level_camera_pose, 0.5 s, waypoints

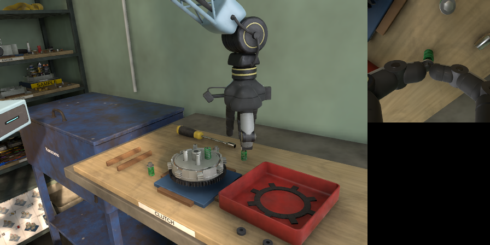R 139 309 690, 0 100 0, 7 0 100, 3, tips 0 -15 158, 30 102 173, 0 11 160, -30 102 173. Camera 371, -2 32 95, 100 7 0
R535577423500600500507500600003t500500500i500500500m500500500r500500500

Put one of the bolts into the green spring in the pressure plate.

R526566414499600500503500600000t500503498i500498501m500496498r500499501
